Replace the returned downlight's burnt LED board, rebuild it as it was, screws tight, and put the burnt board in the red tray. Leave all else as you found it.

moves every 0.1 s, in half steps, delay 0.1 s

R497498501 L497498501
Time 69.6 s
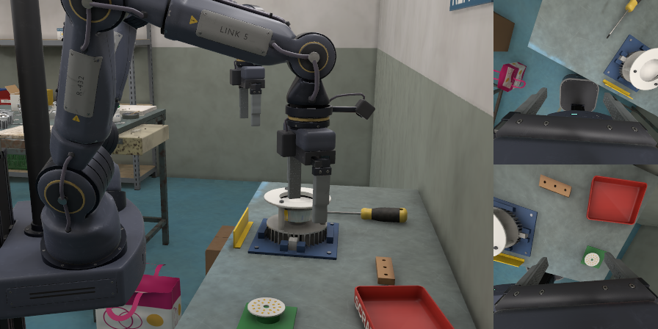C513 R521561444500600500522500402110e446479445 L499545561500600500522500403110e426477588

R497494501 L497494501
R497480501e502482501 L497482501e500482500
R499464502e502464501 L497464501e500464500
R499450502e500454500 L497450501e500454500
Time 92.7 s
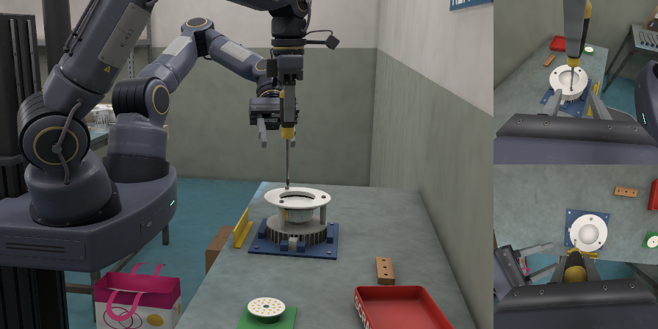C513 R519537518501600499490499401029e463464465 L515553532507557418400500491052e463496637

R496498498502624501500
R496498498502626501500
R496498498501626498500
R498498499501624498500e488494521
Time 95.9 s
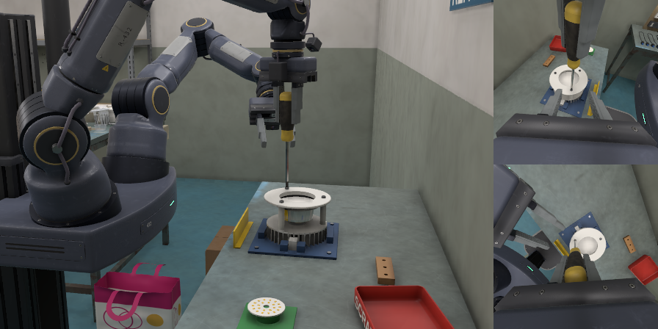C513 R519539518501600499585498447029e462463465 L515553532507557418400500491052e463497637

R498502499500372500500
R498502499500374500500
R498502499500372500500
R498502499500374500500
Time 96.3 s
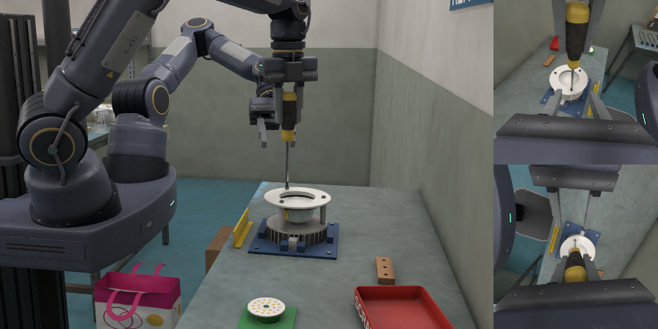C513 R519539518501600500594499534029e466466461 L515553532507557418400500491052e463497637

R498502499500372500500
R497502497500372500500e527528471
R497502497502372501500
R497502497502374501500
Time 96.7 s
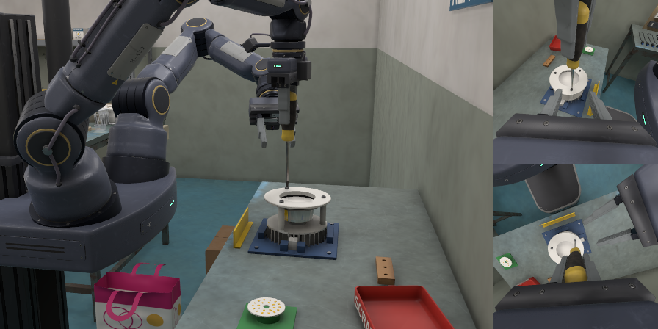C513 R519539518501600501533499595029e470470456 L515553532507557418400500491052e463497637

R499502497500372500500e530534479
R498502499500380500500
R499502497500422500500
R499502497500470500500
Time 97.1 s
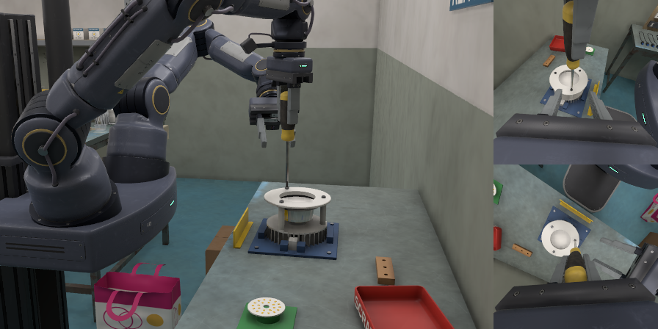C513 R519539518500600500451499587029e476476452 L515553532507557418400500491052e463496637

hold
hold
R497494497
R498488495502508501500
R498488495502550501500
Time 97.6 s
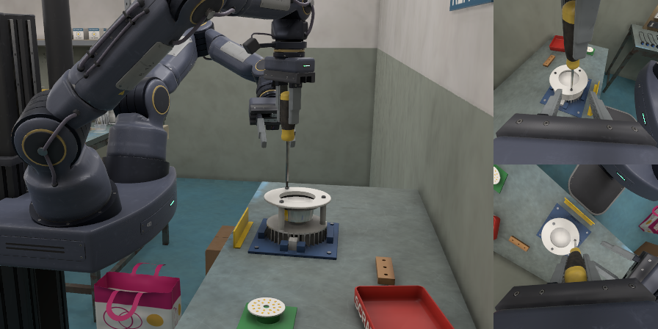C513 R519539518499600500446499584029e476477452 L515553532507557418400500491052e463497637

R499492497500594500500
R498496499501618498500
R498496499501624498500e481478513
R499498497501628498500
